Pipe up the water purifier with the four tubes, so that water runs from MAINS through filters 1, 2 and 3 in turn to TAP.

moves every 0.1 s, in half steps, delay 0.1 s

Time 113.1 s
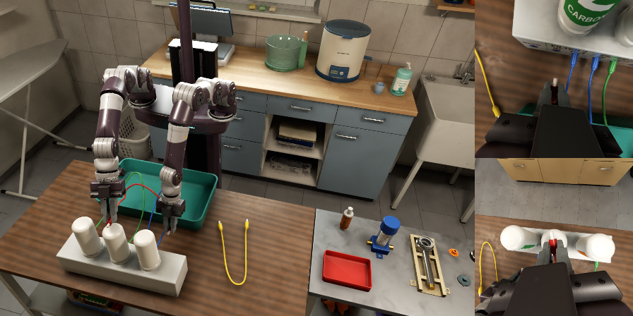C541 R406720418503584447400500495014e401651516 L444767441493595471403500525014e463656496

R502522496 L496560461
R500524504 L494544469
R500526504 L495532475
R499518503 L496516486
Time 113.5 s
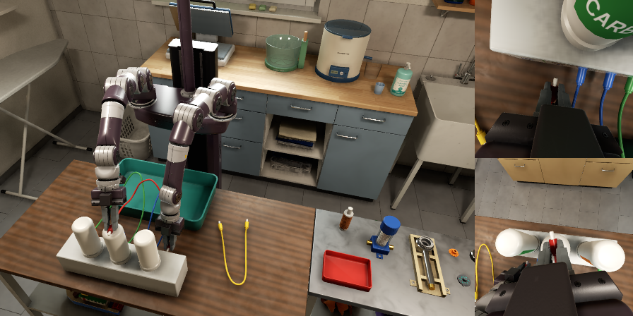C541 R406724417503584445400500495014e401654515 L443778434493595471403500525014e462667492

hold
hold
hold
L499500498500498500500
hold
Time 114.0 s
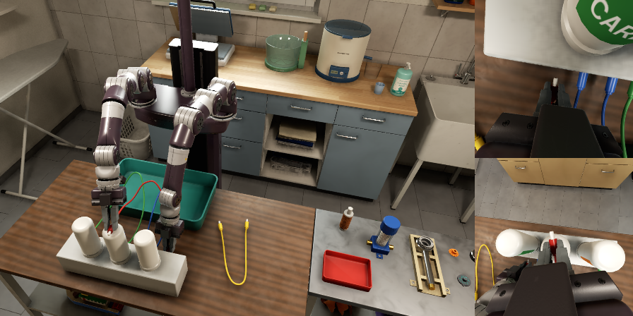C541 R406724416503583445400500495014e401655514 L443779433492595470403500525014e462671492

L498496492
L495494480502500499500
L493494476504498500500
L496496481
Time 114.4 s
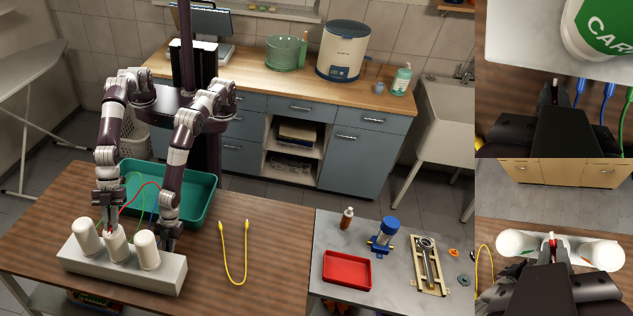C541 R406724416503583445400500495014e401655514 L442779430493595471403500524014e462673491

L496498486
L496500486
L497498488
hold
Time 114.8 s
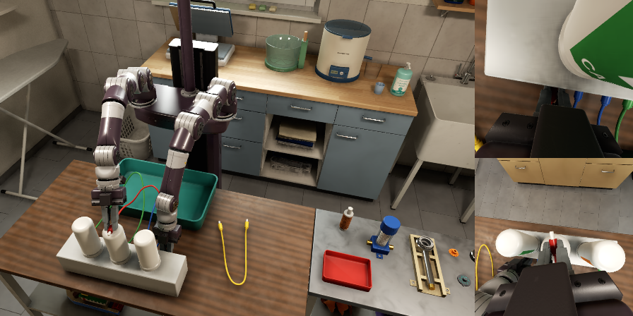C541 R406724416503583445400500495014e401655514 L441779427493596473403500523014e462677491

L498498492497500499510
R500518504 L498498492497500499507
hold
hold
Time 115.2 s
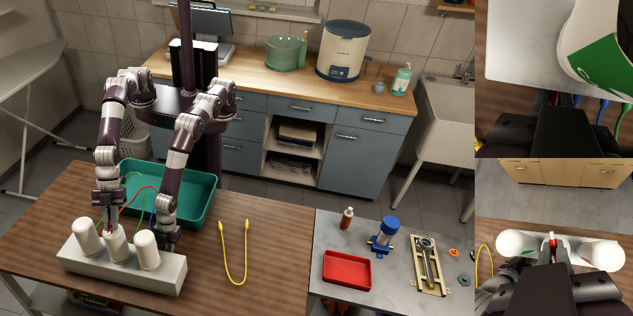C541 R406724416503583445400500495014e401655514 L441779426494596473403500523021e462677491

L500498504
L503498512
L504498514
hold
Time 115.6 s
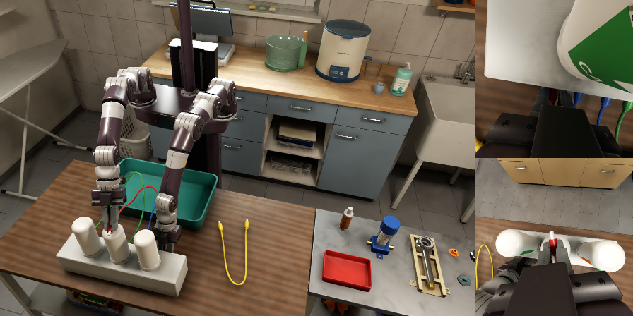C541 R406724416503583445400500495014e401655514 L441778427494596472403500523021e462676491

L499500503
hold
L501500502500500500479
hold
hold
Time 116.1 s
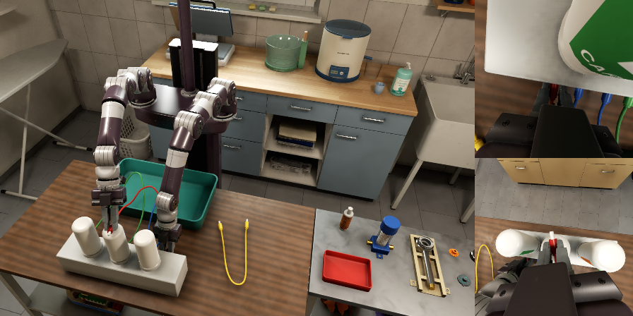C541 R406724416503583445400500495014e401655514 L442779428493596472403500523014e462675491

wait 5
L499500498
hold
hold
L498502492494502501500
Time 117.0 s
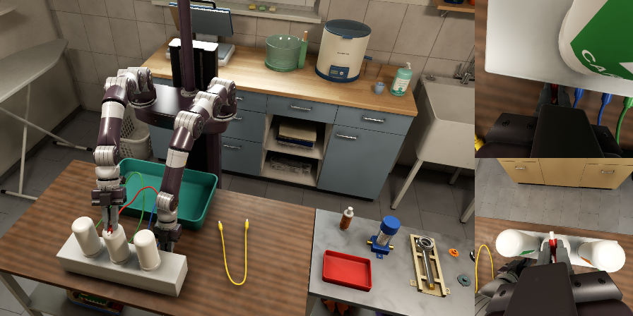C541 R406724416503583444400500495014e401655514 L442779428494596472403500523014e462675491

L495502484490504503500
R501522506 L494502478492502502500
R501526509 L495502475
R502530511 L493500472494500501500
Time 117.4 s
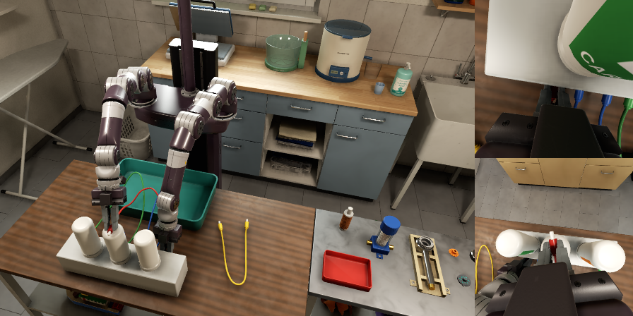C541 R406724416503582443400500495014e401655514 L441779427493595469403500524014e462676491

R504534514 L492502466
R503536517 L492500463492502502500
R505536516 L490500459
R503536512 L489500458
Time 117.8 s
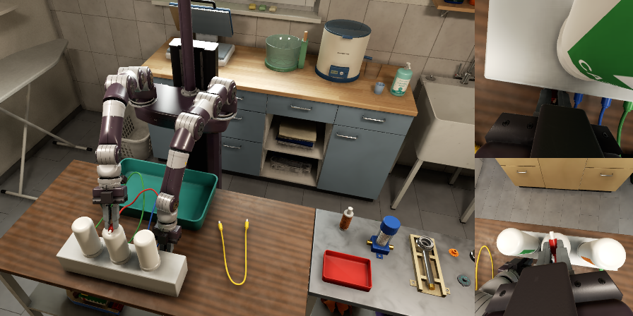C541 R406724418503581442400500496014e401654515 L441779426493595469403501525014e462678491

R501536506 L491500461490500503500
R499536498 L495502475493500504500
R498536492 L497502490495500503500
R496534489 L498500501497500502500
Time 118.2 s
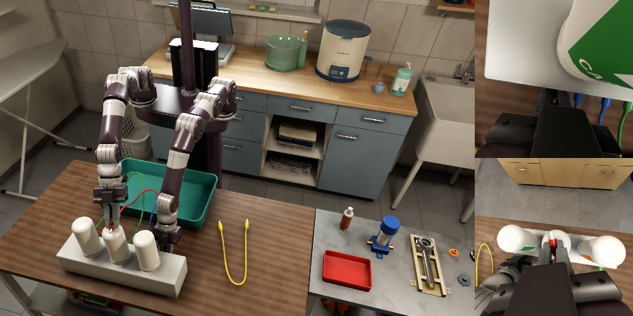C541 R407724419503583444400500495014e401654515 L441779425492594468403500525014e462678491

R495534487 L502500511500500500500
L501500513
hold
hold
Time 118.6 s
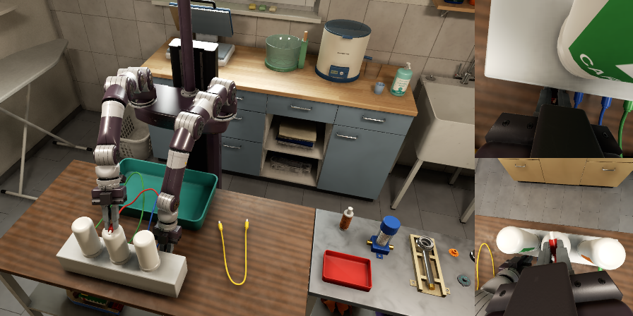C541 R406724418503584446400501495014e401654514 L441779425492594466403500525014e462676491

hold
L500500504
R499532494 L500500500504502500510
L499500498503502501507
hold
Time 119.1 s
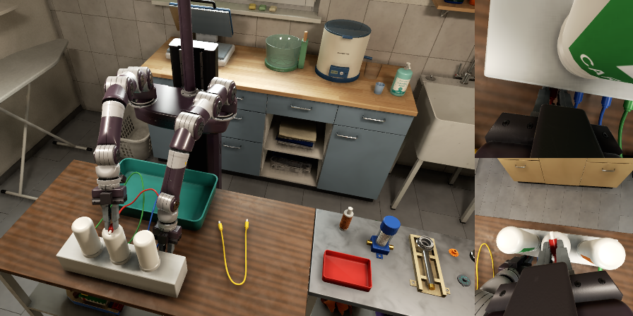C541 R406724418503583445400500495014e401655514 L441779426492594468403500525024e462677491

L502502499
L503504501
L500504500
L499502498
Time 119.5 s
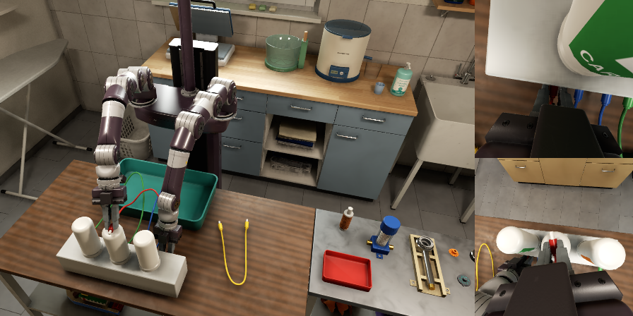C541 R406724418503583445400500495014e401655514 L441779426491594468403500526021e463676491

hold
hold
L500502496500500500479
hold
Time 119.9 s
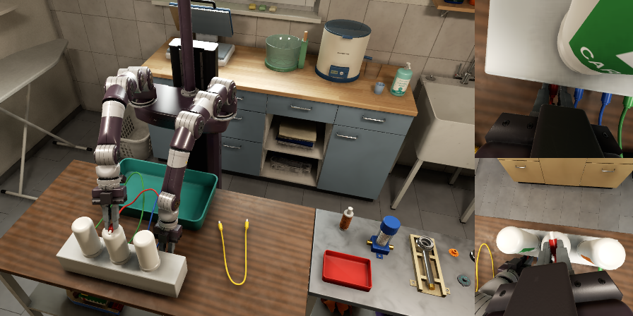C541 R406724418503583445400500495014e401655514 L441779427491594468403500526021e463676491

hold
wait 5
L498504492
L499506491
hold
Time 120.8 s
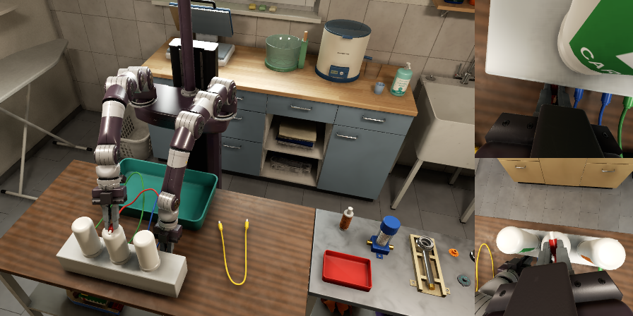C541 R406724418503583445400500495014e401655514 L441779427491594468403500526014e463676491

hold
L498506492502502499500
hold
R498534497 L496506486
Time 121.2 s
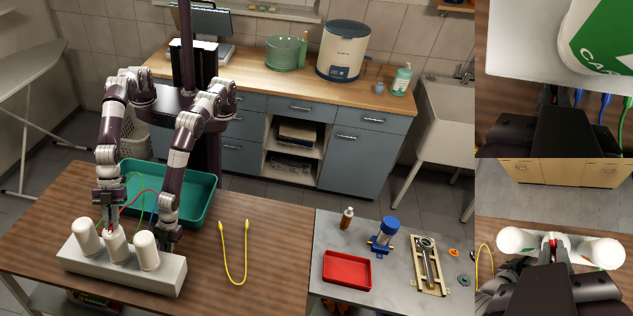C541 R406724418503583445400500495014e401655514 L441778427491594468403500526014e463676491

R500534500 L495506480500502500500
R501534502 L493506472497502499500
R502534503 L492506466494500501500
R502536508 L490506459
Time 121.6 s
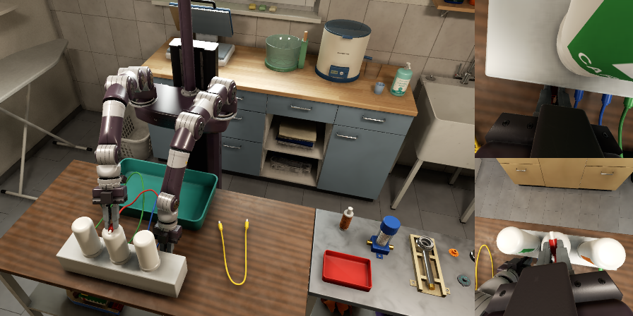C541 R406724418503582442400500496014e401655515 L441778426492595469404501526014e463677491

R503536510 L489506453
L489506453490502503500
L490504459
R500536496 L492502474492500502500
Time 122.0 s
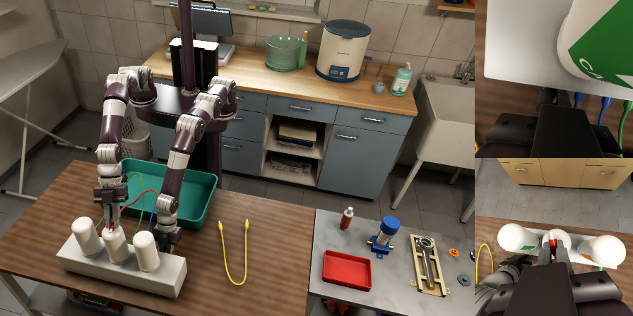C541 R407724419502582443400500495014e401654515 L441779425492595470404500527015e463680490

R497534490 L497502490
R496534486 L499502503497500502500
R495532484 L502502511
L501502513
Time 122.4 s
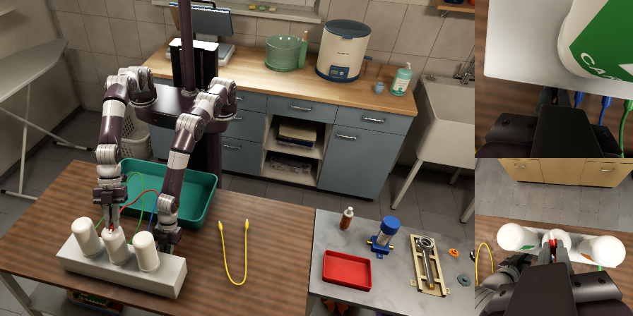C541 R406724418503584446400500495014e401654515 L441779425491594467404500526014e463677491

hold
hold
L500504504
L498506497
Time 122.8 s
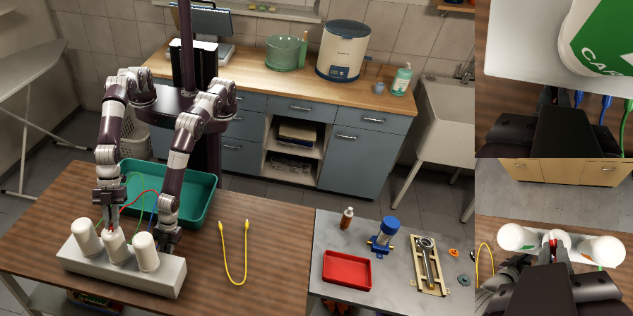C541 R406724418503584446400500495014e401655514 L441779425491594467404500526014e463677491

R498534492 L496504486
R498532492 L494504478
R499532494 L493504472498500501500
R499532498 L492504466494500501500
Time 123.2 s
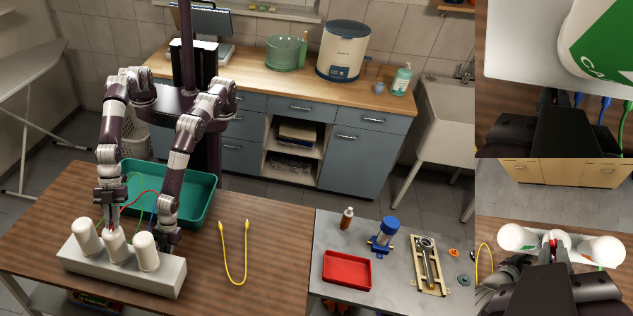C541 R407724419503583444400500495014e401655515 L441779425492595470404500526014e463680490

L492504466
hold
hold
R499534494 L493504472
R498534492 L495504480495500503500
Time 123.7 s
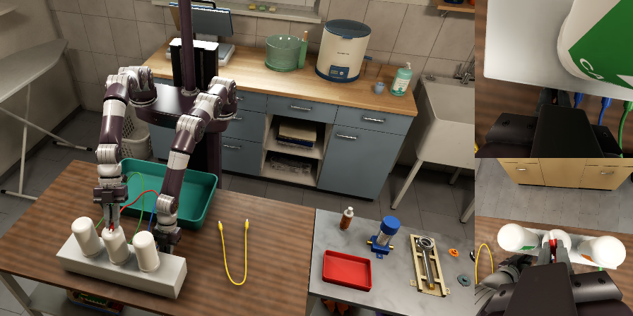C541 R407724419503582443400500495014e401654515 L441779425492595470404500526014e463680490

R497532490 L495504484497500502500
R496532489 L497504488
R495532487 L496504489
hold
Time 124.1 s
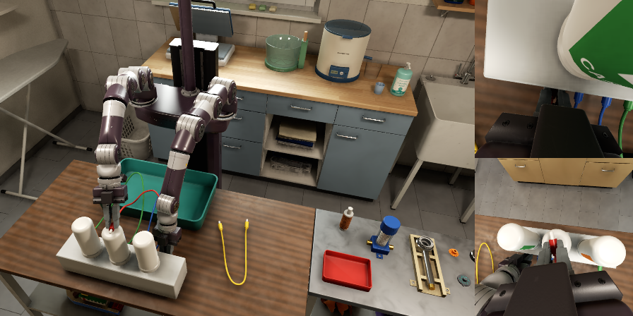C541 R407724418503584445400500495014e401655514 L441779425492595470404500527014e463679490

hold
L499504494
L500504500
L501504502
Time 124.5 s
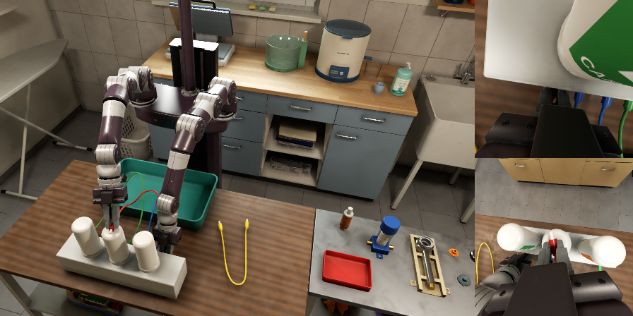C541 R407724418503584446400500495014e401655514 L441779425491595469404500527014e463678490

hold
hold
L497506488
L493506476500500500500
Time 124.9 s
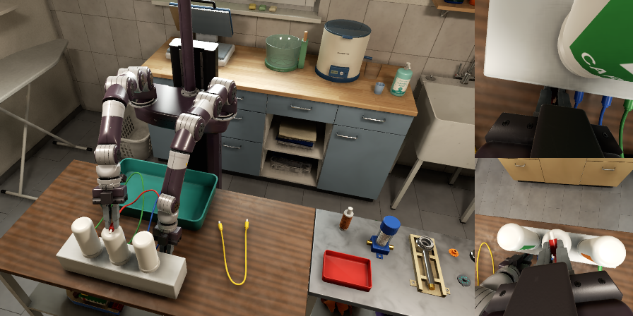C541 R407724418503584446400500495014e401655514 L441779425491594468404500527014e463678490

L494504473
L495504475
L497506483
R497530488 L498506489497500499516
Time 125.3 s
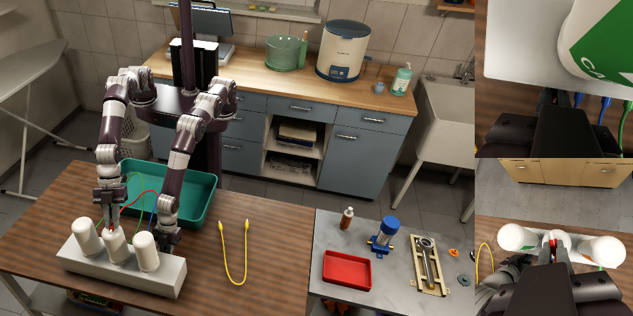C541 R407724418503583445400500495014e401656514 L441779425491595470404500527014e463680490

R496510489 L498504492
R496488493
R496472525
R495466567 L500492496
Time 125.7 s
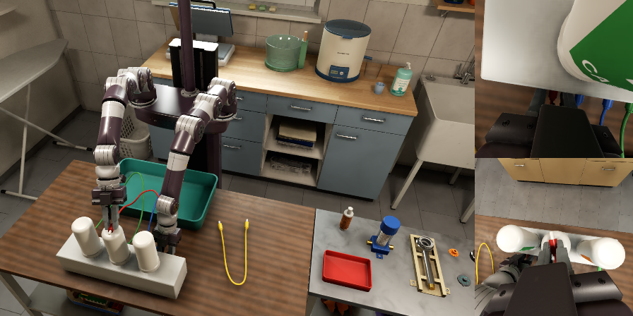C541 R406723417503584446400500495014e401654515 L441780424492595470404500526030e463679490

R485496590503504501500 L500468504
R471540586507510500500 L501450513
R459574565511514498500 L493434525497504502500
R455588549513514499500 L481414527494506501497
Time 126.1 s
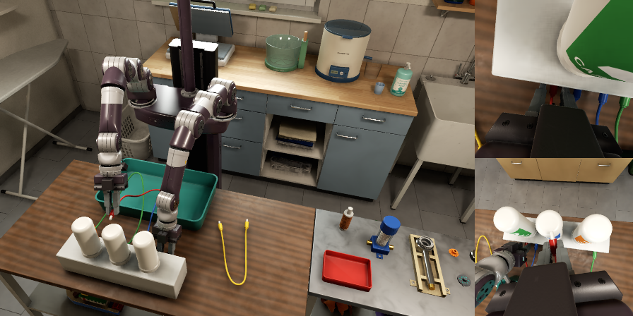C541 R403724433501585447400500499014e400639523 L441775426492595469404500527030e463672491

R454592545512516500500 L459398526489510502500
R455594547512516500500 L440392523489514504500
R455592547511516498500 L430388522487514505497
R456590544509516499500 L428390519484514505495
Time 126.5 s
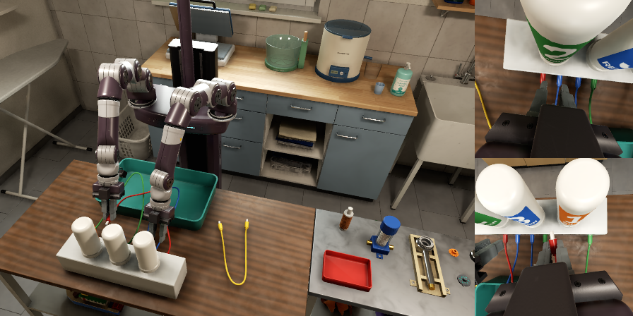C541 R393745443496589455401500511014e396646520 L433754430487592462406500534027e460652499

R456590539509516499500 L429394513485516506500
R460588535511514498500 L429400504487516505500
R468576516506510499500 L431414480488514507500
R476564495503506501500 L434432453490512506500
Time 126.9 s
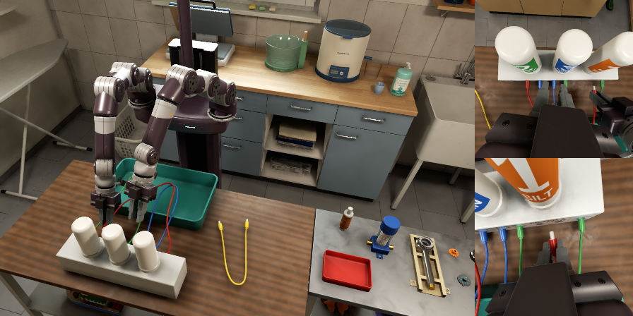C541 R383765452492593464403501522014e391657516 L417730433478586454410501544022e457639508

R486550483503504501500 L448460433493508504500
R492532479 L461484425497504502497
R497514488 L475498433
L488506451
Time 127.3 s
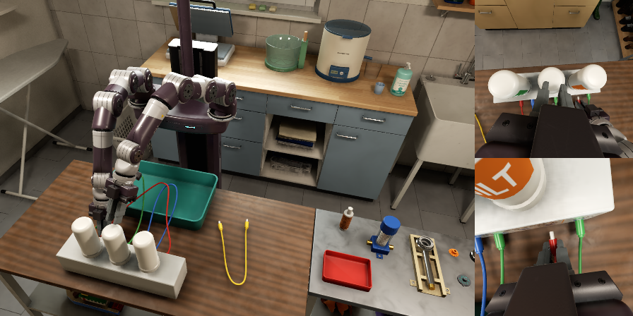C541 R379778448491594466403500526014e389670512 L404721417473583451413501550019e453653502

R502496503 L496514477
L501522495497500502500
L504528502
L502526503
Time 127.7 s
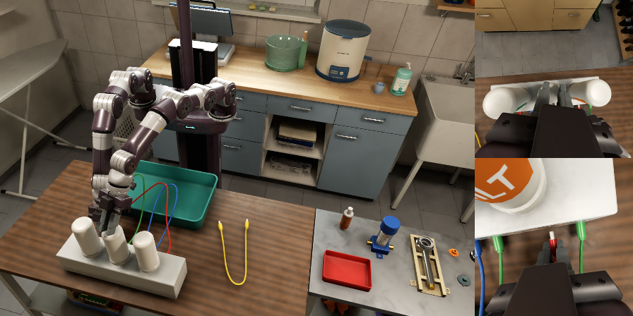C541 R379777448491593466403500526014e389670512 L403724412472582450413501550019e452659500

L502528503
L502530503
hold
hold
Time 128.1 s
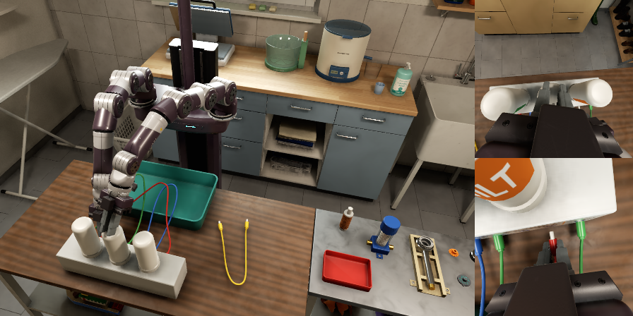C541 R379777449491593465403500526014e389670512 L403724412471581449413500550019e452659500

R500500500
hold
R499500498
R498502497
hold
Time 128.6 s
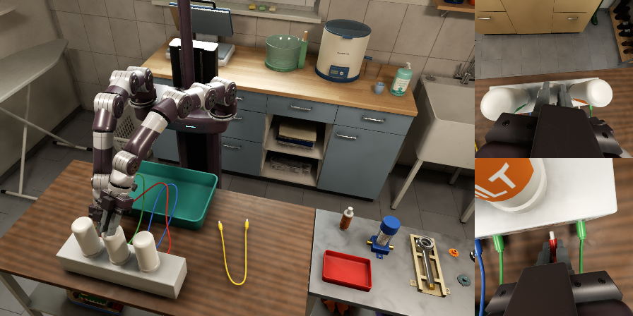C541 R379777448491593466403500526014e389670512 L403724412471581449413500550019e452659500

hold
hold
R501498495
R501498490497500499500
R499498487
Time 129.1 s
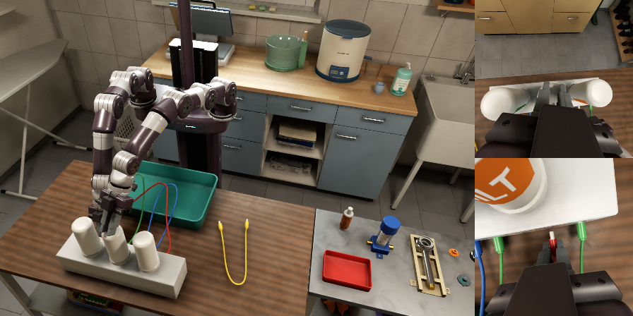C541 R379778447491593465403500526014e389671512 L403724412471581449413500550019e452659500

R496500486
R494500482 L502532503
R495500480 L502536503
R495498475498500501500 L503540505
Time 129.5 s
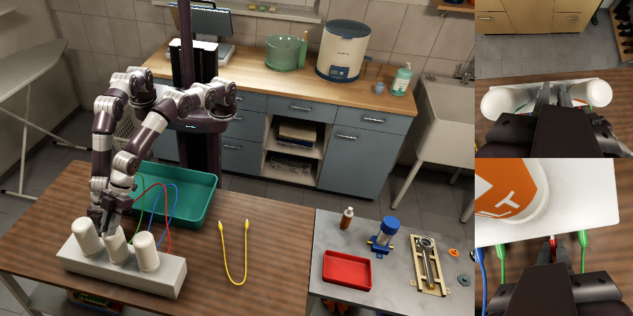C541 R378778445491593465403501526014e388673512 L403724412471581448413501550019e452659500

R492498470497500502500 L502542508
R493498467494500501500 L504542511
R490500462 L504544514
R491498464491500501500 L505544516
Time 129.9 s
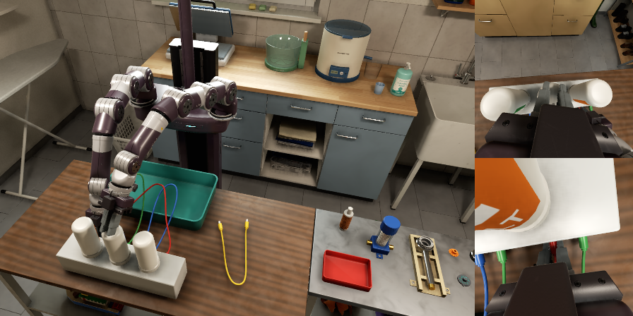C541 R378778442491594466403500526014e388676511 L403724412470579446413501549019e452658500

R492498470 L505544513
R495498480494500501500 L503544510
R497498490 L503544505
R500498500496500500500 L502542503
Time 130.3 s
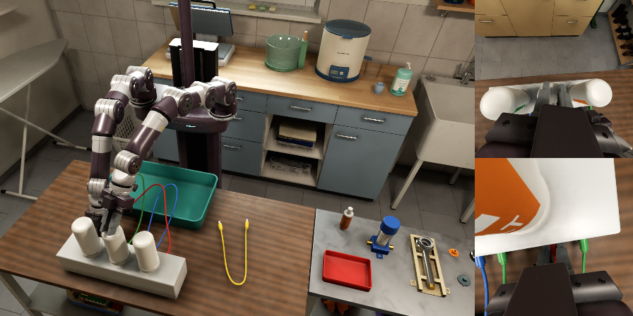C541 R378778442491594466403500526014e388676511 L403724412470579447413501549019e452658500

R502498508 L503542501
R503498510
hold
hold
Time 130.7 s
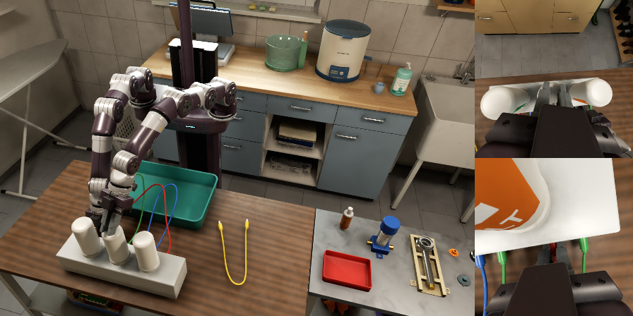C541 R378778442491593463403500526014e388674511 L403724412471581449413500549019e452659500

R503498505504500500516
R501496502
R503480505
R501466513
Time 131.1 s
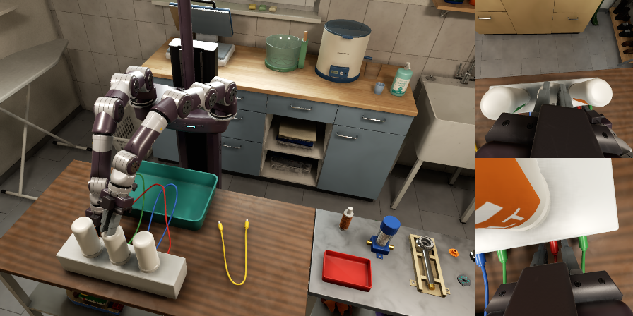C541 R378775444490593465404500526030e389672511 L403724412471580448413500549019e452659500

R489462518500500500500
R472466523
R449480520
R437500515502500499500
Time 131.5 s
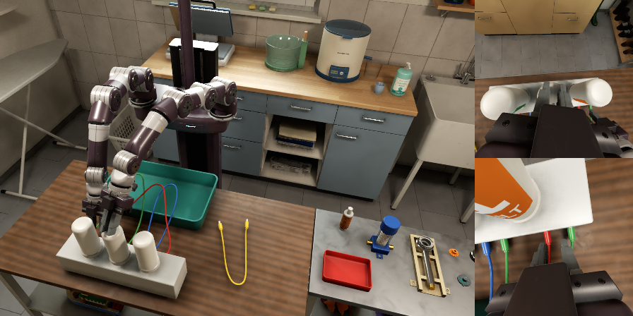C541 R374768448490593464403500526030e387664514 L403724412471580448413500549019e452659500

R448522502
R468538488
R485542481
R494538482
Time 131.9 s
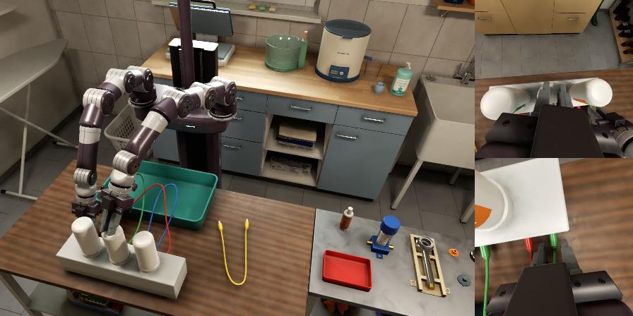C541 R364775448491593465403500526030e380670514 L403724412471580448413500550019e452659500

R498524489
hold
R501502497
R501502497500500500470
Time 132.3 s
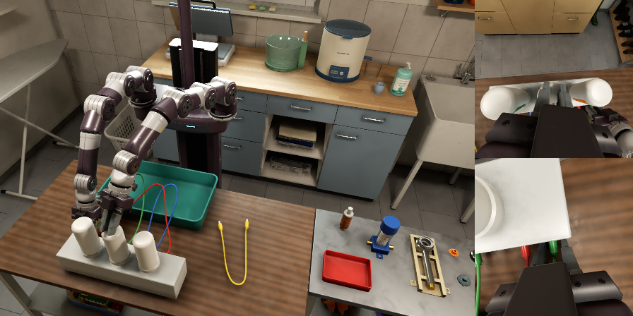C541 R364777447491593465403500526030e380674513 L403724412471580448413500550019e452659500

hold
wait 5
R500502496
R500504493
hold
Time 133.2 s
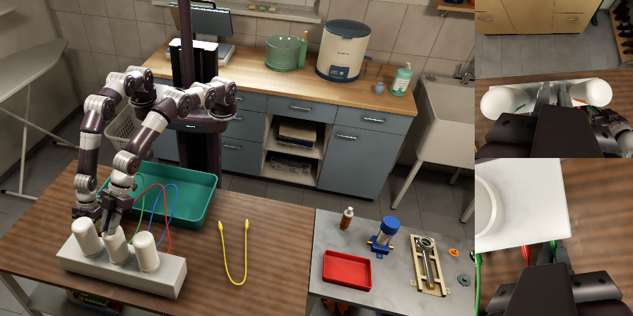C541 R364777447491593465404500526014e380674513 L403724412471580448413500550019e452659500

hold
R498504485 L502542503
R497504479498500501500 L503542505
R495504471 L503542510
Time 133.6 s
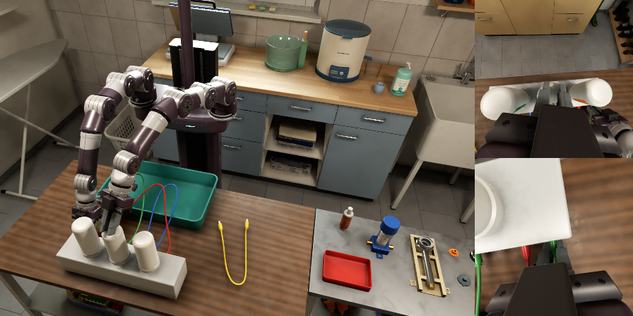C541 R364777447491593466404500527014e380674513 L403724412471580448413501550019e452659500

R492504466494498501500 L504544511
R492502466
hold
R495502475494500501500 L502544508
